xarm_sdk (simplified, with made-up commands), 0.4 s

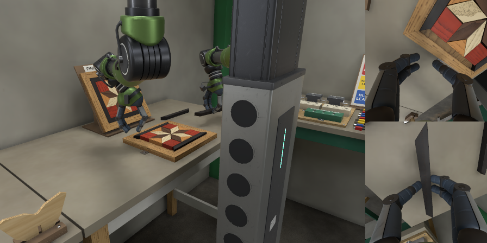R 258 -360 71, 20 -6 -98, 94 -26 21, 15, tips 0 -16 145, 12 16 147, -12 16 147. L 343 51 83, -1 0 -100, -87 -49 1, 25, tips 0 21 145, 12 -21 147, -12 -21 147. Base. Camera -352 642 426, 58 -74 -34, -79 -61 -1
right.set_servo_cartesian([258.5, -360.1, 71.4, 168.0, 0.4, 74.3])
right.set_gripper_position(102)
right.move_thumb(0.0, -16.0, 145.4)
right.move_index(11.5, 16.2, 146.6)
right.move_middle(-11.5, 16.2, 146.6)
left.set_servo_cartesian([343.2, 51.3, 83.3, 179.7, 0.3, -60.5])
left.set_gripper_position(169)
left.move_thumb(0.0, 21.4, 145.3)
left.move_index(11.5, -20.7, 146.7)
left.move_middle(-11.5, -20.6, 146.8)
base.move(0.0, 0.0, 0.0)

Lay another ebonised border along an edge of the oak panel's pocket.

right.set_servo_cartesian([273.8, -283.2, 78.9, 169.1, -0.2, 40.1])
right.set_gripper_position(2)
right.move_thumb(0.0, -8.0, 142.6)
right.move_index(11.5, 9.8, 144.7)
right.move_middle(-11.5, 9.8, 144.6)
left.set_servo_cartesian([320.4, 153.0, 90.9, 180.3, 0.1, -40.6])
left.set_gripper_position(170)
left.move_index(11.5, -20.8, 146.7)
left.move_middle(-11.5, -20.7, 146.7)
base.move(-0.2, -0.2, 0.0)
